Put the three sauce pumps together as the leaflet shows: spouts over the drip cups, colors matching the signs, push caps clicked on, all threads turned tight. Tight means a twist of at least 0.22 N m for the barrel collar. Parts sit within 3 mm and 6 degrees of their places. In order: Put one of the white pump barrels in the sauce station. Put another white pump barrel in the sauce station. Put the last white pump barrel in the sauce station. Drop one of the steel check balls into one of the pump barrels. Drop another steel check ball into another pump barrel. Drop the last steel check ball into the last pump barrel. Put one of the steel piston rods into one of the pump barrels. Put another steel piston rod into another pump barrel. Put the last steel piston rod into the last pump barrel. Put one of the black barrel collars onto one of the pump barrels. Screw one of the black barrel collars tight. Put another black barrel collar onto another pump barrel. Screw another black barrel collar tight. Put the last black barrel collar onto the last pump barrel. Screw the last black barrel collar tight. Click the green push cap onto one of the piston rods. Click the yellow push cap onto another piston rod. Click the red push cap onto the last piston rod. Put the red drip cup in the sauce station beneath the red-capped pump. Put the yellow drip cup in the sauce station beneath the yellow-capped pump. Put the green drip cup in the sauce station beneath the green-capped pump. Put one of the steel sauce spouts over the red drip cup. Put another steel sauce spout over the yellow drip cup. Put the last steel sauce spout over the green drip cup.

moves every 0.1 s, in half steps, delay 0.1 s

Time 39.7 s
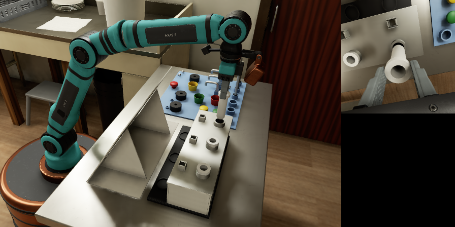C535 R551625458500600500533500595040

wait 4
R499498503
R499498504
hold
hold
hold
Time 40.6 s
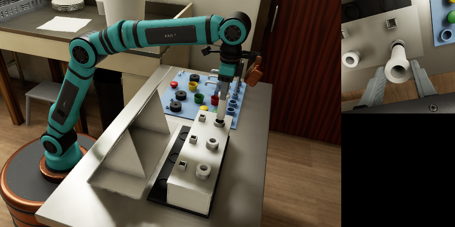C535 R551626458500600500533500595040

R496502501498500501500
R496510501
R496518501
R496526501
R496536501
R499548503
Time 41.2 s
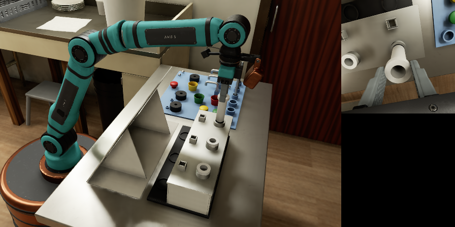C535 R551630458499600500533501595040

R499564503
R498576501
R498580501
R498574501499500498500
R498560501
